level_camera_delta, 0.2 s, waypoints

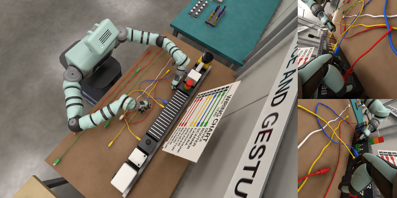R 35 967 304, 24 91 -33, 83 -2 56, 8, tips 14 25 90, 15 53 91, 5 37 62. L 252 984 482, 29 93 -20, 57 0 82, 2, tips 16 -29 89, 15 -49 93, 5 -38 53. Base. Camera 1025, 5 93 37, 100 -6 0

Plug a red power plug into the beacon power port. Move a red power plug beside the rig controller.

R500498500500499500503t500498501i500502501m500500500 L500500500500500500501t500502500i500500500m500500500 B500500500
